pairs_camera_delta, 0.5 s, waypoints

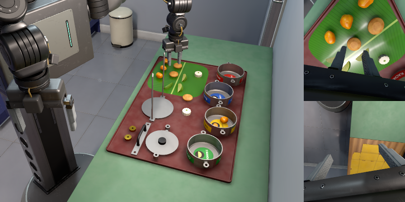R -247 57 715, 0 77 64, 100 -1 2, 110. L 106 -186 1443, -1 76 64, 95 -19 23, 38. Base. Camera 867, 1 -77 -64

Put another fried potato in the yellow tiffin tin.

R: position x=+0 y=+0 z=+0 | L: position x=-48 y=-15 z=+45 rotation rx=+0.0 ry=-0.2 rz=-0.1 | base forward=+0 left=+0 turn_left=+0.0
